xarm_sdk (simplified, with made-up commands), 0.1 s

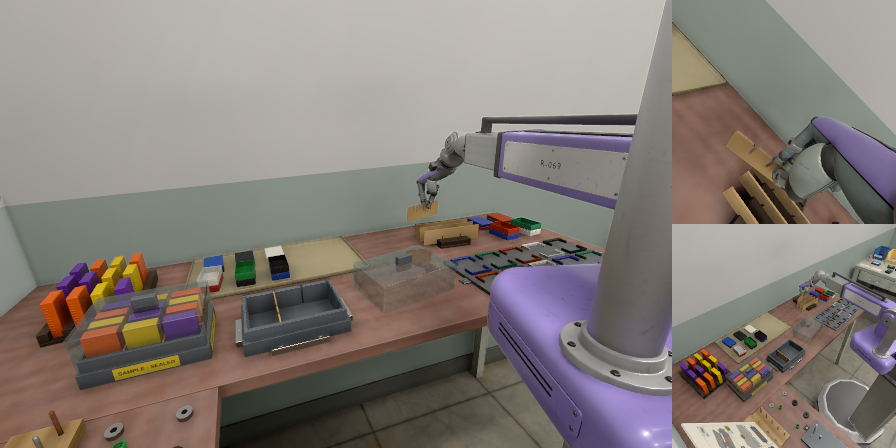R 752 136 140, 1 -1 -100, 88 47 0, 0, tips 15 40 121, 23 53 121, 6 53 122, -8 29 64, -17 31 56. Base. Camera -283 418 441, 95 2 -33, 1 -100 -5
arm.set_servo_cartesian([752.0, 135.8, 140.3, 179.8, 0.6, 118.1])
arm.set_gripper_position(0)
arm.move_thumb(14.9, 39.7, 121.5)
arm.move_index(23.4, 53.5, 120.8)
arm.move_middle(6.0, 53.3, 122.4)
arm.move_ring(-7.8, 28.7, 64.4)
arm.move_little(-16.9, 31.4, 56.5)
base.move(0.0, 0.0, 0.0)

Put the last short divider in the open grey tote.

arm.set_servo_cartesian([707.8, 177.4, 144.3, 179.9, 0.0, 126.5])
arm.move_thumb(16.1, 50.2, 117.7)
arm.move_index(22.8, 50.1, 120.0)
arm.move_middle(5.8, 48.4, 120.5)
arm.move_ring(-7.9, 28.7, 62.9)
arm.move_little(-16.4, 31.1, 57.8)
